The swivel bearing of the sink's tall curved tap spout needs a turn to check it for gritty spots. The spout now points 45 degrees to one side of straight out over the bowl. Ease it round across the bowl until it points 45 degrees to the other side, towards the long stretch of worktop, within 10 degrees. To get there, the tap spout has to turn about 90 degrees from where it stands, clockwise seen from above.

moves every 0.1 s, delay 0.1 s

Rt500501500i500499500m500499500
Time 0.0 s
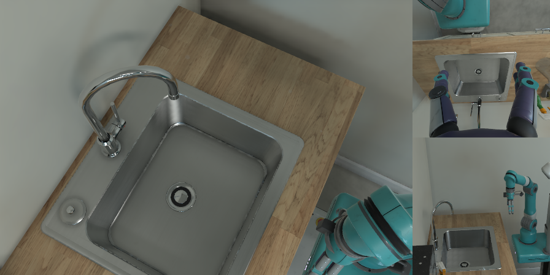C569 R551671268500600500455500411106t500437622i510562623m490562623e604652279

R497500505501500502500t500509500i500491500m500491500
R493501513502500504500t500512500i500488500m500488500
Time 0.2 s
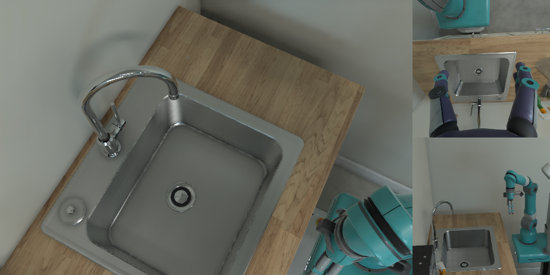C569 R551671268500600500455500411106t500438622i510561623m490561623e604652279

R489502522504500507500t500511499i500489499m500489499
R485503530505500509500t500508499i500490499m500490499
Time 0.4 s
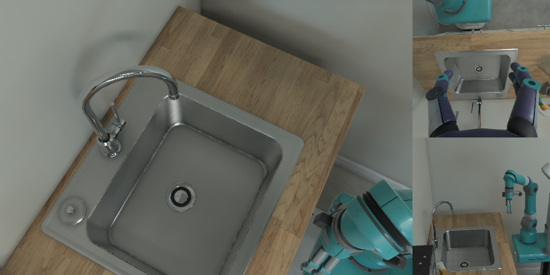C569 R548672272496600502455500411091t500446623i510552624m490552624e605652279

R481504537506500512500t500506500i500489500m500489500
R477505543508501514500t500506500i500488500m500488500
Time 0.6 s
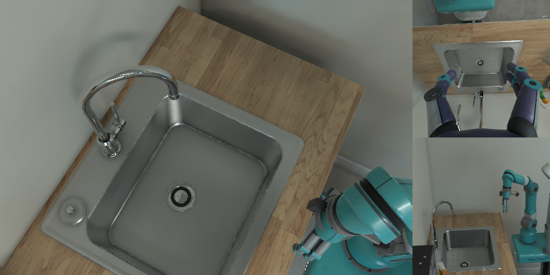C569 R545672279489599505455500411081t500451622i510546623m490546623e606652279

R475506546509501515500t500506500i500488500m500488500
R473506546509500516500t500507500i500495500m500495500
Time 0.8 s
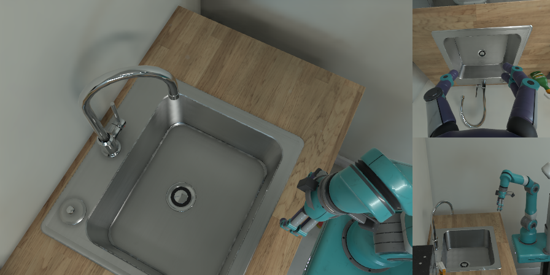C569 R537674291476596512454500411068t500455622i510537623m490537623e609652279

R473507546509500516500t500508500i500495500m500495500
R472508545509500516500t500509500i500496500m500496500
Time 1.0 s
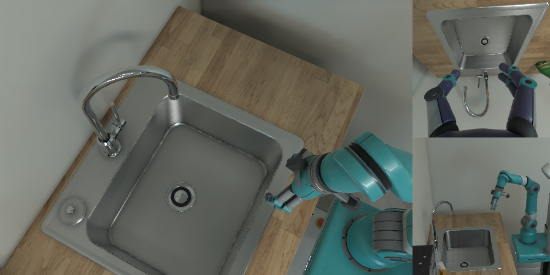C569 R533675299467593516454500411062t500458622i510535623m490535623e609652279

R471509545509501516500t500498500i500498500m500498500
R471510544509501516500t500504499i500493499m500493499
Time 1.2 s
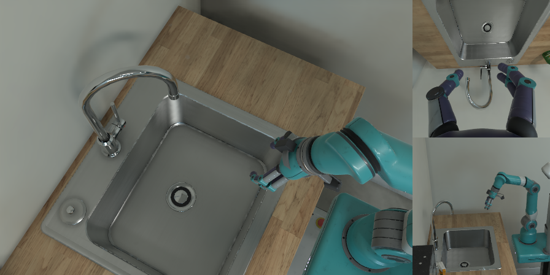C569 R524677311455586523454500411055t500463622i510533623m490533623e609652279

R470511543509500516500t500504500i500499500m500499500
R469511542509500516500
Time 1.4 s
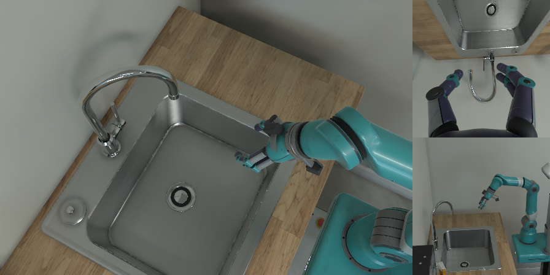C569 R517680320445579528454499411051t500465622i510530623m490530623e607652280

R468513541509501515500t500505500i500498500m500498500
R466514541508501513500t500501500i500501500m500501500
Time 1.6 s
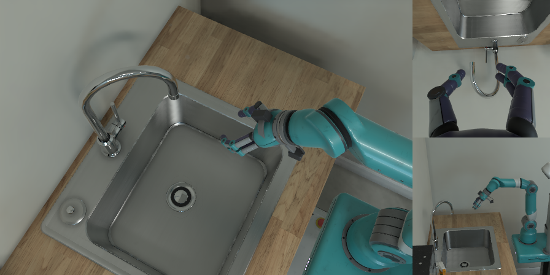C569 R510682329437571532454500411049t500467622i510531623m490531623e604652281

R465516539507500511500
R464517537505500509500
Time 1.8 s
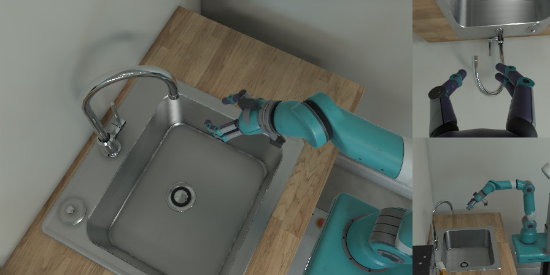C569 R502686337432564535454500411049t500468622i510531623m490531623e598652285

R465517533504500506500
R468516528
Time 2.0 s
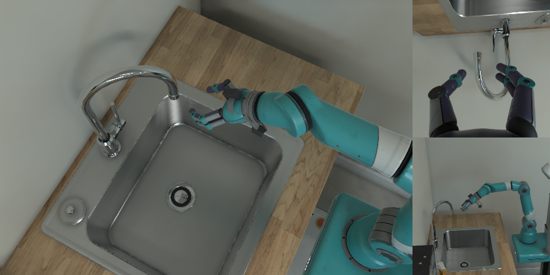C569 R496688343430561537453500411049t500467622i510531623m490531623e594653287

R472514522501500502500
R476512518
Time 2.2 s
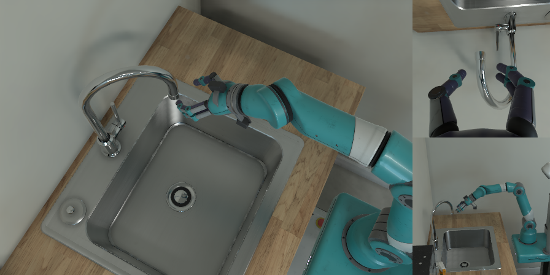C569 R488692350429559537453500411049t500467622i510531623m490531623e585656294

R481511513
R485509509
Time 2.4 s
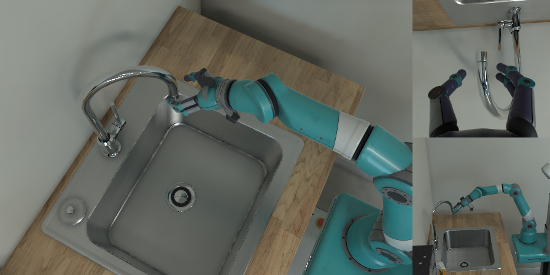C569 R484695353429559537453500412049t500467622i510531623m490531623e580659296

R489506506
R492504505
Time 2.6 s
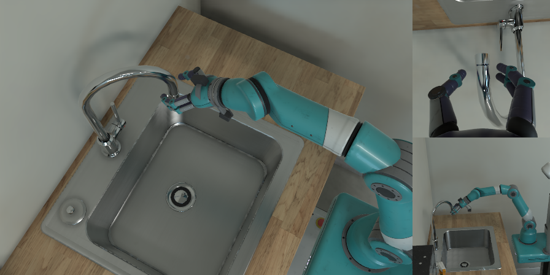C569 R481696354428559537453500411049t500467622i510531623m490531623e578660298

R495502503
hold
